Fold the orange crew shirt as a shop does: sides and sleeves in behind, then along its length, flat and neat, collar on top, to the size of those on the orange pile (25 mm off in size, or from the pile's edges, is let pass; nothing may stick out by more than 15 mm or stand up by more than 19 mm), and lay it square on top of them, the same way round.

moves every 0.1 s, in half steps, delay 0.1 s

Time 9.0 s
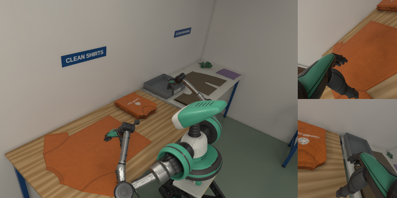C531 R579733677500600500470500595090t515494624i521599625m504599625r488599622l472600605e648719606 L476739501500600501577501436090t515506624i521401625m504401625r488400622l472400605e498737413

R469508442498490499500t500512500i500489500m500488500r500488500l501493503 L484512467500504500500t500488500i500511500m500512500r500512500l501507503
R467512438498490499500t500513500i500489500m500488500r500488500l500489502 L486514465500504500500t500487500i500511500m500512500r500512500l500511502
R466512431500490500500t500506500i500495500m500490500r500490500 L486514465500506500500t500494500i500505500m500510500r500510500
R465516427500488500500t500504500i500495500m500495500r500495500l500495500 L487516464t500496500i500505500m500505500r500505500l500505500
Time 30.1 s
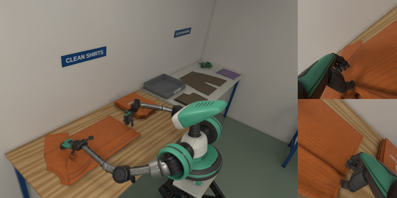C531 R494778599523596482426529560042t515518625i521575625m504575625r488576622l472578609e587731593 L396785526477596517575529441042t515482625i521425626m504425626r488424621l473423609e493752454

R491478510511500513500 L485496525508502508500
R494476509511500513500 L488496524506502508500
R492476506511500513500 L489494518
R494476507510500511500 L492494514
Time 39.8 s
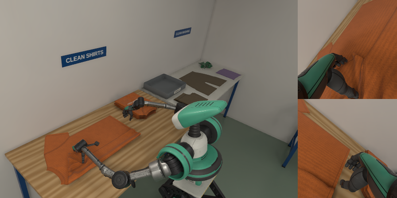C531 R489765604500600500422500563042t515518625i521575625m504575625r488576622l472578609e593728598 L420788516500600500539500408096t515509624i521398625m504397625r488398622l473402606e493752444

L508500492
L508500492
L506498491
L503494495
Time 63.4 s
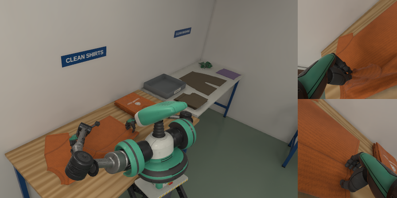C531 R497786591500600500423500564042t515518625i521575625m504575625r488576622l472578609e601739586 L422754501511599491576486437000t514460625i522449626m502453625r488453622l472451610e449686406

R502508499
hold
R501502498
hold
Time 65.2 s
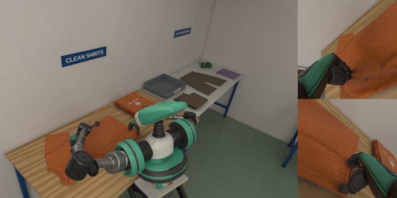C531 R505788590500600500423500564067t515506625i521588625m504587625r488588622l473588609e609738584 L422754501511599491576486437000t514460625i522449626m502453625r488453622l472451610e449686406

R506498500
hold
hold
hold
L495502505
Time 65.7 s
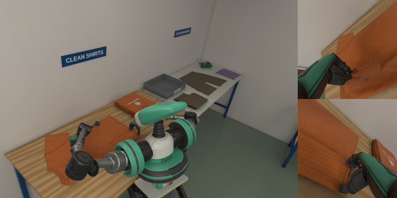C531 R506788590500600500423500564067t515506625i521588625m504587625r488588622l473588609e610737584 L422754501511599491576486437000t514460625i522449626m502453625r488453622l472451610e449686406

L490506508501500502500
L487508511
L485510511501500502500
L484510512501500502500
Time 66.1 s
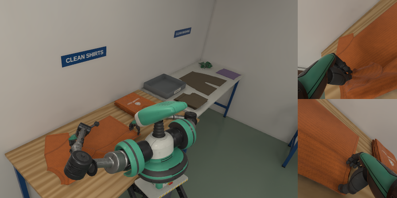C531 R506788590500600500423500564067t515506625i521588625m504587625r488588622l473588609e610737584 L420755503510599492577487437000t514460625i522449626m502453625r488453622l472451610e447687407

L484512514503500503500
L484512514503500503500
L482514514503500505500
L482516514503500505500
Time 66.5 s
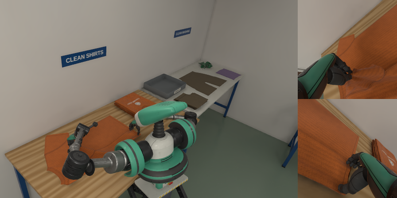C531 R506788590500600500423500564067t515506625i521588625m504587625r488588622l473588609e610737584 L416757506508599494577490437000t514460625i522449626m502453625r488453622l472451610e444689410

L481520516
L481522516503500503500
L481524516503500505500
L481526516505500505500
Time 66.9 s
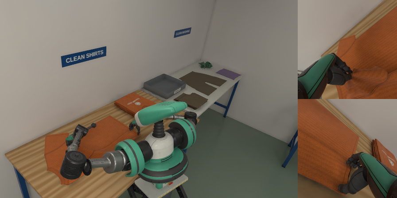C531 R506788590500600500423500564067t515506625i521588625m504587625r488588622l473588609e610737584 L412762509506600495577493437000t514460625i522449626m502453625r488453622l472451610e440692412

L481528516505500505500
L482530514505500505500
L484532514505500505500
L484532512
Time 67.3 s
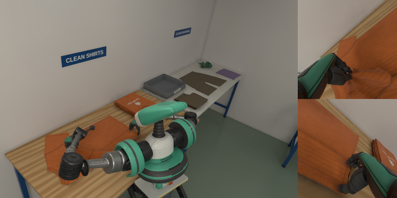C531 R506788590500600500423500564067t515506625i521588625m504587625r488588622l473588609e610737584 L408768512502600498577497437000t514460625i522449626m502453625r488453622l472451610e437697414

L486532513503500503500
L489532510
L492532508
L492530506e491510512
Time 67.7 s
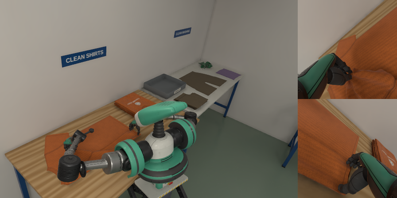C531 R506788590500600500423500564067t515506625i521588625m504587625r488588622l473588609e610737584 L405774514501600500578500437000t514460625i522449626m502453625r488453622l472451610e434703416

L494530507e492502516
L494528507499502502500
L495528505
L497526505
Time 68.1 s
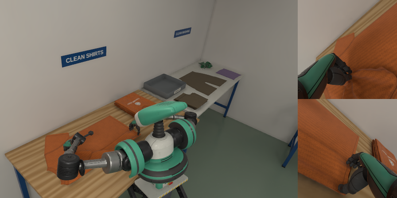C531 R506788590500600500423500564067t515506625i521588625m504587625r488588622l473588609e610737584 L404781515500600500577500437000t514460625i522449626m502453625r488453622l472451610e432704419

L499526502
L498524501
L498522501
hold
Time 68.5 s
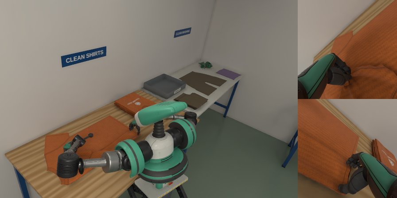C531 R506788590500600500423500564067t515506625i521588625m504587625r488588622l473588609e610737584 L403786516500600500577500437000t514460625i522449626m502453625r488453622l472451610e431704421

hold
hold
hold
L499506502t505468484i497519491m503508495r500499500
L497510503t503483493i499506497m501499499r499491501l498492501
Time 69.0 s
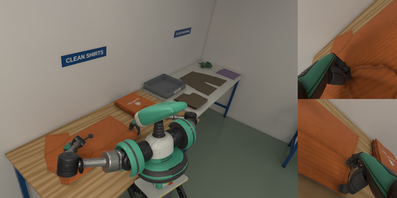C531 R506788590500600500423500564067t515506625i521588625m504587625r488588622l473588609e610737584 L403787516500600500577500437000t514460625i522449626m502453625r488453622l472451610e430704422

L497508505t501508499i499485501m500485500r499477501l498480501
L495504505t500523500i499479500m499476501r500476500l501473500
L495502505t501526500i499479500m501479500r501484499l502481499
L495500505t500518500i499481498m501487499r501491499
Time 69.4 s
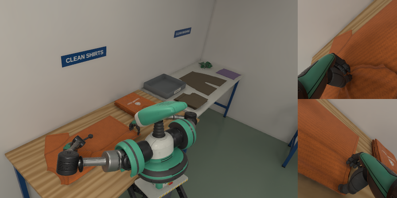C531 R506788590500600500423500564067t515506625i521588625m504587625r488588622l473588609e610737584 L402788517500600500577500437013t515467624i521438626m503439626r487434623l470432611e430703424

L497500505t500510499i499490498m500492499r500494499l501496499
L497500503i500498500m500496500r500496500
L497498503
L495498505t500498500i500499501r500501500l500501500
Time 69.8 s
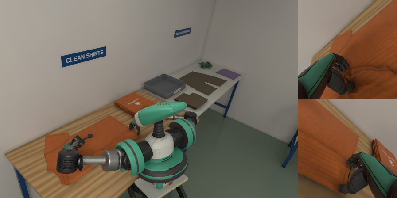C531 R506788590500600500423500564067t515506625i521588625m504587625r488588622l473588609e610737584 L401788518500600500577500437048t515486624i521421625m504424625r487424621l472422609e429702426

L495500505t500490500i500501500m500502500r500504500l500504500
L497500505t501484499i500504499m500504499
R500498500 L497498505t501482498i500507499m500504499
R500494500 L497498505t501489498m500504499r500503500l500503500
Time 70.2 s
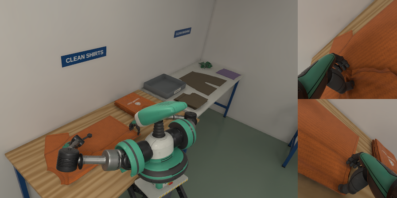C531 R506788590500600500423500564067t515506625i521588625m504587625r488588622l473588609e610737584 L400788519500600500577500437039t515478624i521423625m504425625r488427622l472425609e429702427

R500488500 Lt500497500m500503500r500504500l500504500
R501484498 Lt500502501m500503500r500504500l500504500
R500476500 L500496500t499504501r500503500l500503500
R498470501 L501490498m500501501r500503500l500503500
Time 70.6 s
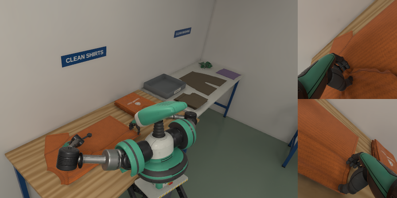C531 R506786590500600500423500564067t515506625i521588625m504587625r488588622l473588609e610737584 L400788519500600500577500437025t516469623i521428625m504430624r488431622l472429609e429701428

R494464507 L501484498t500503501
R490462508 L500478500t500502501i500499501
R487460511 L500470500t500502501
R482460514 L498462499t500509501i500497501m500494500r500491500l500491500
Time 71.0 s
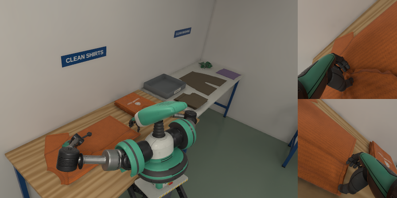C531 R505780591500600500423500564067t515506625i521588625m504587625r488588622l473588609e609735585 L400785519500600500577500437028t515473624i521428625m504431625r488434622l472431609e429701427

R481464518 L501456498t500509500i500496500m500493500r500490500l500490500
R479468517 L501452498i500497500
R479474517 L500454500
R482482514 L498462499
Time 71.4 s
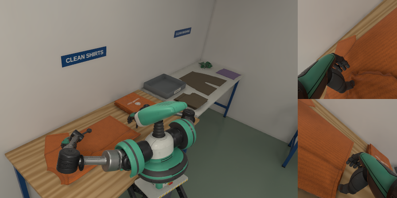C531 R501773595500600500423500564067t515506625i521588625m504587625r488588622l473588609e605734587 L400777519500600500577500437042t515481624i521424626m504424625r488424622l472422609e431700424

R489490510 L500478500
L500490500
hold
hold
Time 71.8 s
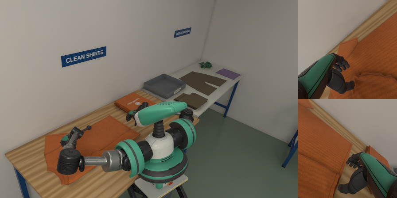C531 R498770597500600500423500564067t515506625i521588625m504587625r488588622l473588609e602733587 L400772519500600500577500437043t515482624i521424626m504424625r488424622l472422609e432699423

hold
R493500486498498499500 L504500501497504495500
R487500470497498497500 L508500502494508492500
R483500461495500495500 L508500502492512492500
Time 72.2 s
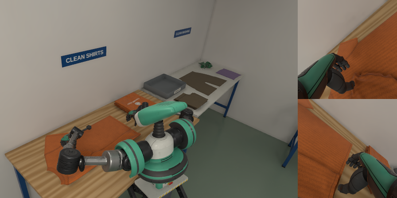C531 R498770596500600500423500563067t515506625i521588625m504587625r488588622l473588609e602733587 L400772519501600499577499436043t515482624i521424626m504424625r488424622l472422609e431699423

R482500458496500493500 L510500503492512492500
R481500456496500493500 L509500504492514492500e500482516
R477498453493500494500 L511500505492514490500e499482520
R476498450493500494500 L511502505490514489500
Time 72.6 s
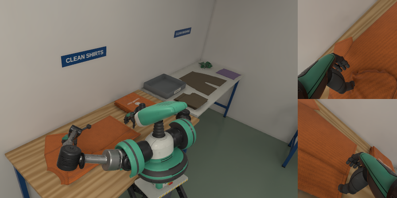C531 R495770587505600497423505563067t515506625i521588625m504587625r488588622l473588609e595734589 L402772520507600493571490430043t515482624i521424626m504424625r488424622l472422609e431696426

R473498445494500492500 L514502504488514489500
R472500441494500492500 L514504504488516491500
R469500438494500492500 L513504505490516491500
R465500435494500492500 L512506503490514491500
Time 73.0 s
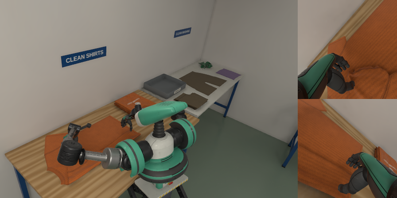C531 R489770576509599493423512563067t515506625i521588625m504587625r488588622l473588609e585734589 L405773520513598484562480424043t515482624i521424626m504424625r488424622l472422609e431693430

R464500433492500492500 L512506503489512493500
R462500432492500492500 L512506503489512493500
R460500432492500492500 L512508501491510494500
R459498436494500492500 L510508501493508494500
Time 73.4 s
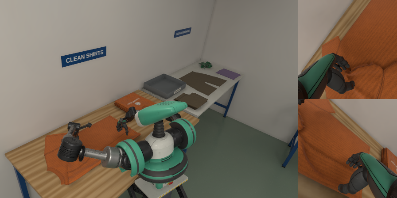C531 R483770563515598488424519562067t515506625i521588625m504587625r488588622l473588609e571735588 L407774520516596475553471420043t515482624i521424626m504424625r488424622l472422609e430692435

R459500436494500492500 L509510498495506497500
R457504435494498492500 L507510498496504499500
R454508432492498492500 L507510498
R454514437492500492500 L505512497500502500500
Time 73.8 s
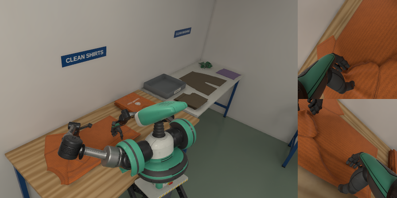C531 R474771550521596483425527561067t515506625i521588625m504587625r488588622l473588609e556734584 L409776520517594471548466419043t515482624i521424626m504424625r488424622l472422609e429692438

R459518442494500492500 L503518497
R466522454495500495500 L503522497
R474524466 L503522497
R485530479 L503522497
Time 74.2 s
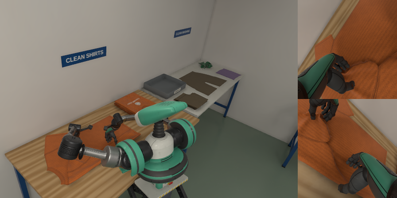C531 R466774538526594479427534560067t515506625i521588625m504587625r488588622l473588609e544735577 L410780520517594471548466419043t515482624i521424626m504424625r488424622l472422609e429692438

R494534490 L502522499
R499540498 L502522499
R498542499 L502518501
R498530501 L499512502
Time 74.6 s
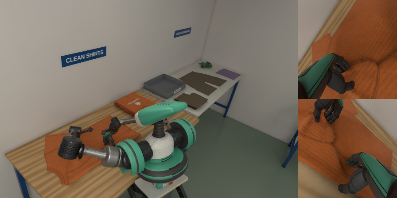C531 R464781535526594479427534559067t515506625i521588625m504587625r488588622l473588609e542737575 L410784519517594471548466419043t515482624i521424626m504424625r488424622l472422609e428693439

R495512503 L497504505
R492500506 L496500509
R490498508 L495500513
R489498510 L495500513
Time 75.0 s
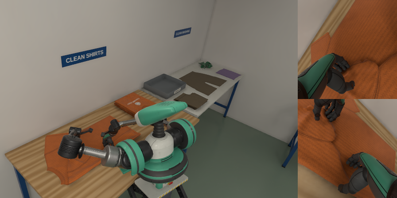C531 R463785535526594479427534559067t515506625i521588625m504587625r488588622l473588609e542739574 L410786520517594471548466419043t515482624i521424626m504424625r488424622l472422609e428694441

R490500508 L495500513
R492500506 L495498511
R494498507 L496498509
R495494505 L497494505
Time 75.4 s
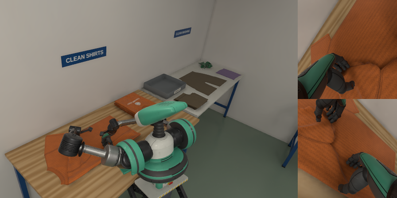C531 R461785537526594479427534559067t515506625i521588625m504587625r488588622l473588609e542738574 L409786523517594470548466419043t515482624i521424626m504424625r488424622l472422609e428693444

R498488501 L497488503
R498480501 L497478503
R495470503e494494498 L495470505
R492462506 L492462508
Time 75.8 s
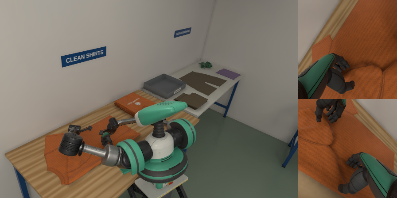C531 R460783538526594479427534559067t515506625i521588625m504587625r488588622l473588609e541737574 L408784524517594471548466419043t515482624i521424626m504424625r488424622l472422609e428693444

R487458511 L487460511
R481458516 L481458516
R479464517 L481464518
R487478511 L486478513
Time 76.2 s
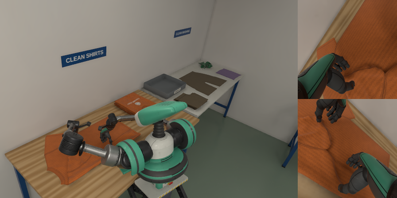C531 R457775540526594479427534560067t515506625i521588625m504587625r488588622l473588609e539734573 L405776526517594471548466419043t515482624i521424626m504424625r488424622l472422609e428692444

hold
hold
hold
hold
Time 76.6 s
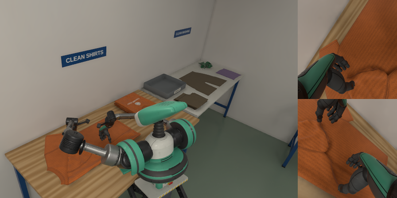C531 R456772541526594479427534560067t515506625i521588625m504587625r488588622l473588609e538732573 L403773527517594470548466419043t515482624i521424626m504424625r488424622l472422609e429691446

L502500501e490526489
Le484546481
L502502501e482556481
Le487546486
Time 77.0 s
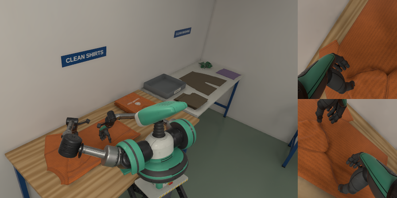C531 R456772541526594479427534560067t515506625i521588625m504587625r488588622l473588609e538732573 L403773527517594471548466419043t515482624i521424626m504424625r488424622l472422609e427695444

L502500501501502498500e489546487
L502500501e490544489
L501500502e492542492
Re498506499 L501500502e493538494
